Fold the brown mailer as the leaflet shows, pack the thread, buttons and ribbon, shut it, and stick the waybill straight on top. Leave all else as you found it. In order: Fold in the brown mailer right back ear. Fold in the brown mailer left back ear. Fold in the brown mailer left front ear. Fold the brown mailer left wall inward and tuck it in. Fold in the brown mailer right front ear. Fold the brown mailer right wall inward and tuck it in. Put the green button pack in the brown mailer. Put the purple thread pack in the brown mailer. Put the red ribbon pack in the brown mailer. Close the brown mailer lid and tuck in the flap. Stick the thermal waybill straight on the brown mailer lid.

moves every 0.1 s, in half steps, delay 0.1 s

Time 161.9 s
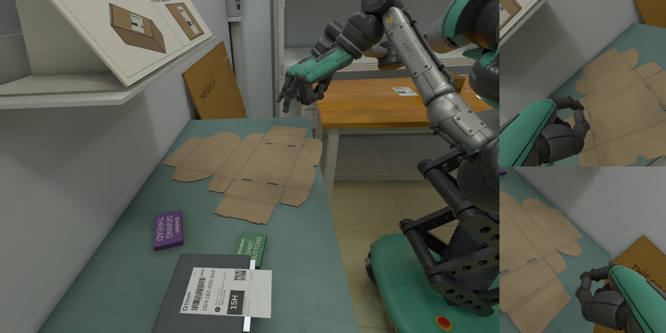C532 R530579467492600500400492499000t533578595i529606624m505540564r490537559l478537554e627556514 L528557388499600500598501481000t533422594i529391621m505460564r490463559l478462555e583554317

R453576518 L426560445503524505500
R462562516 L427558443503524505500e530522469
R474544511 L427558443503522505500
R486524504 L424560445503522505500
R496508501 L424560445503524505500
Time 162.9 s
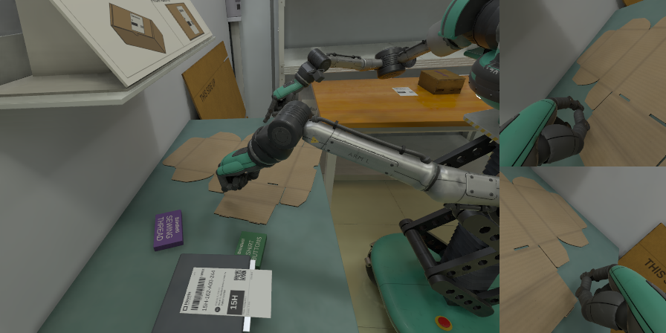C532 R522594470491600500400491499000t533578595i528606624m505540564r490537558l478537554e625561510 L487589359495600505581507441000t533422594i529391621m505460564r490463559l478462555e586557314

L458532471501512504500
L477516485
L493504496499502502500
hold
hold
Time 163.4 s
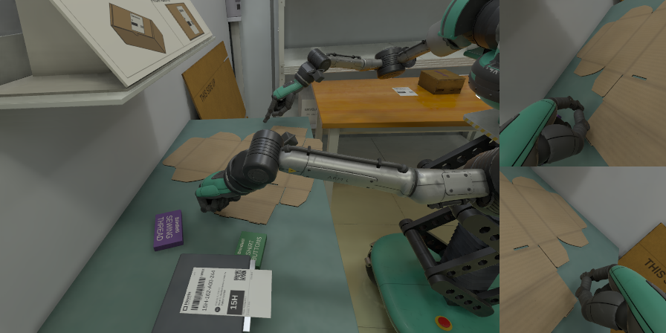C532 R522594470491600500400491499000t533578595i528606624m505540564r490537558l478537554e625561510 L481594355493600505577509437000t533422594i529391621m505460564r490463559l478462555e583555318

hold
R500504500 L501504498
R500510500 L502510499
R502518499 L502518499
R502522499 L502522499
R502520499 L502520501
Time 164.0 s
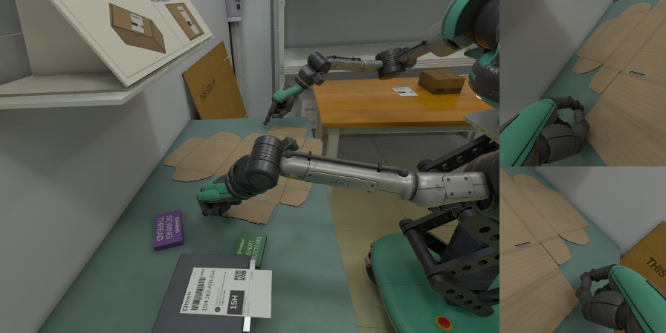C532 R522597470491600500400491499000t533578595i528606624m505540564r490537558l478537554e626561509 L481597355493600505577509437000t533422594i529391621m505460564r490463559l478462555e583555318

R502514499 L502514501i500501501
R502508501 L502512501
hold
Li500501501
Li500501501
hold
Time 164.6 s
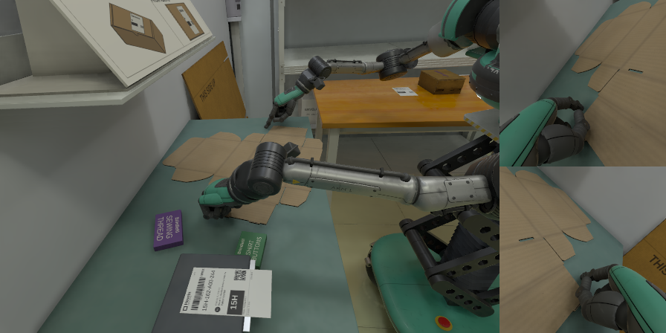C532 R523599470491600500400491499000t533578595i528606624m505540564r490537558l478537554e627562509 L481598355492599507577511437000t533422594i529390622m505460564r490463559l478462555e584557318

hold
Li501501500
R496500501 Li501500500
Li501501500
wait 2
Li500502501
R500504500
R500506500
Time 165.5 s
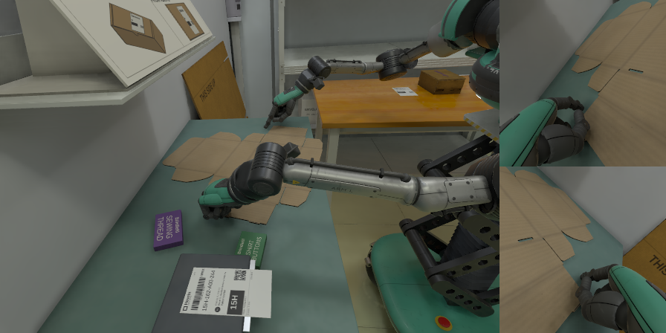C532 R522599470491600500400491499000t533578595i528606624m505540564r490537558l478537554e627562509 L481598355492599507577511437000t533422594i529390621m505460564r490463559l478462555e584557318

R498506499
R498506499
Ri501504497 L501508502
Ri501504497
Ri501505496
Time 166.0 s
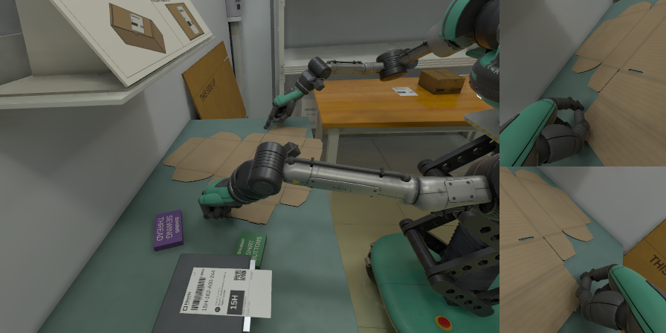C532 R522600470491600500400491499000t533578595i528607624m505540564r490537558l478537554e627563509 L481598355492599507577511437000t533422594i528390621m505460564r490463559l478462555e584557318

Li501502501
R502504501i501504496 L506508500
R504502501501498498500i501503496 L517508499497498497500
R508502500500496500500i500499500 L532508497499496498500i501503500
R513502499500494500500i499497502 L545506494499494498500i501503501
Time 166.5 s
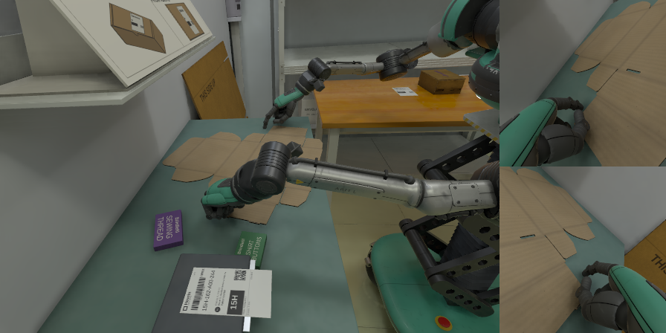C532 R523601470491600500400491498000t533578595i529612619m505540564r490537558l478537554e628562510 L484598355492599507578511439000t533422594i529387620m505460564r490463559l478462555e587559315

R515502498500492500500i500499502 L553504490497494495500i501506502
R515502498500490500500i500497502 L555504491497494495500i500506502
R515504498501490498500i500498501 L555506491499492498500i500508502
R517504499501492498500i500497502 L555506491499492498500i500507502
R517504499501492498500 L555506491499492496500
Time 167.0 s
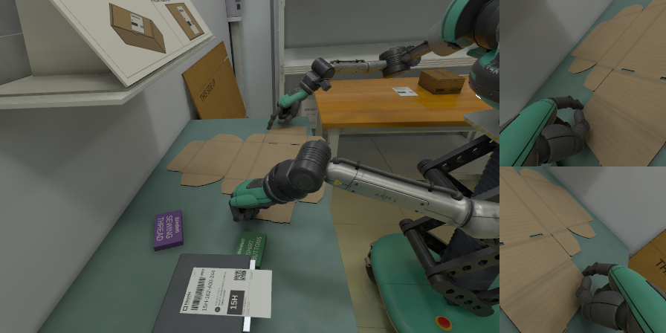C532 R527601470491600499401491490000t533578595i529614620m505540564r490537558l478537554e631561512 L498598352491599506583510445000t533422594i529389620m505460564r490463559l478462555e598564303

R517504499501492498500i500495502 L555506491499492496500
R517504499501490498500i500494502 L554506493499492496500
R517504499501490498500i500494503 L554506493499492496500i499505502
R517504499501492498500i500493503 L557506491499492496500i499506503
R517504499501492498500 L555506491497492497500i499507503
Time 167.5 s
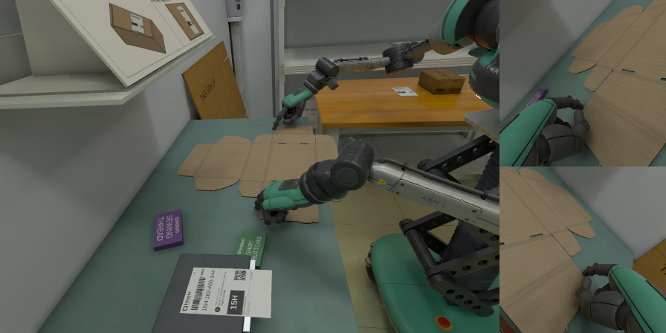C532 R531601470491600498402491482000t533578595i529613620m505540564r490537558l478537554e635558515 L512598350491599506587510452000t533422594i529388620m505460564r490463559l478462555e610564293

R517506499501490496500i500494502 L555506491497492497500
R516506501501490496500i500494502 L555506491499492496500i499508503
R515506498501492498500i500493503 L550506494499494496500i499508503
R513504499501494498500i501491503 L539506495497496495500
R509504498501496496500 L524508497i500508503
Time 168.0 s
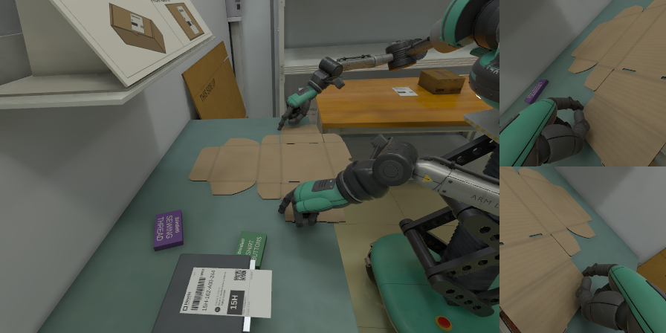C532 R535601469491600498404490475000t533578595i529612621m505540564r490537558l478537554e638556517 L524598348491599505590510458000t533422594i528389621m505460564r490463559l478462555e619561286

R504506499 L511508497
Ri500492502
hold
L504506499499500498500i500509503
Ri500492503
Li500509503
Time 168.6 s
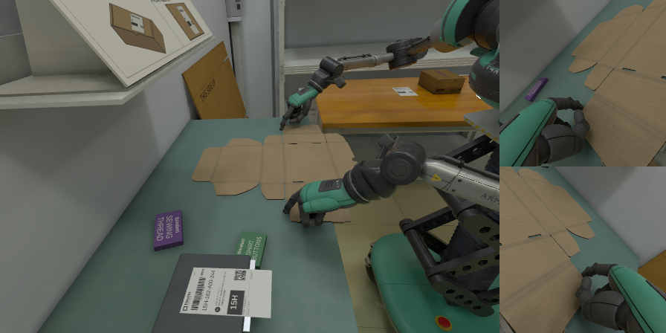C532 R535601469491600498404491474000t533578595i529610621m505540564r490537558l478537554e638555517 L526598348491599505590510458000t533422594i529389621m505460564r490463559l478462555e620561285

Li500509503
R500504500 L500504500
R496498501501500498500 L498498501i500509503
R487490502499498502500 L501488513501500498500
R474478505496492505500 L505480533501500502500
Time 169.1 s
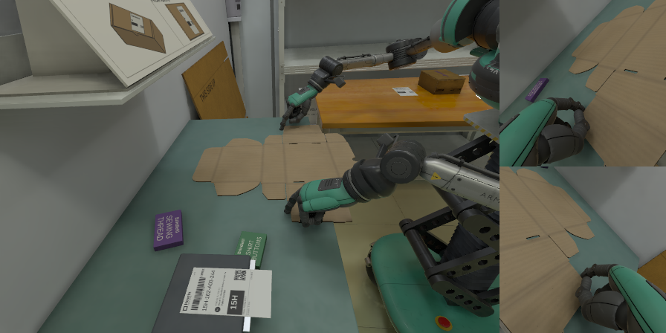C532 R534600470490599497404490474000t533578595i529605623m505540564r490537558l478537554e637555517 L525597349491599505590510459000t533422594i529396624m505460564r490463559l478462555e620561286

R457474506492484512500i499499500 L513480562502500507500i500503500
R439480509488474519500i500505498 L526488589502498509500i500495498
R425494514485468525500i500507498 L536498604504498509500i500492497
R416506517483466530500 L540504607505500510500
R415516519483466530500 L540506607505500510500
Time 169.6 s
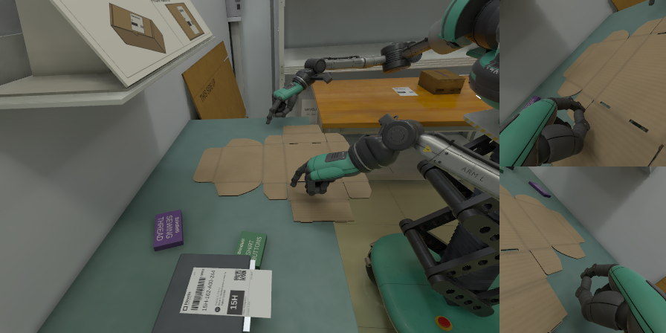C532 R516597472475595482417469454000t533578595i529609622m505540564r490537558l478537554e629559512 L533595372483598508590519460000t533422594i529392622m505460564r490463559l478462555e617571295

R415524519485468529500 L540506605503500511500
R425528514486472527500 L541506603503500511500i500499500
R443526509489478522500 L538506605504500509500
R465518505494484515500 L535508595504500507500
R485508502 L528514575502500507500e500526550
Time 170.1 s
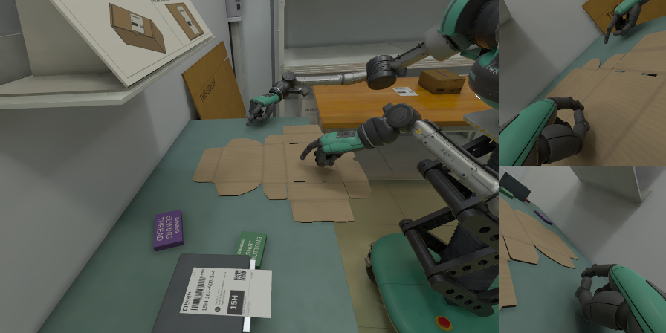C532 R498603474463585463439447441000t533578595i529610622m505540564r490537558l478537554e611565495 L542596400474596512588528461000t533422594i529390621m505460564r490463559l478462555e616584313

L520520547503500505500e504516530
L510520522e507508512
L505518504
L501508498500500500500
hold
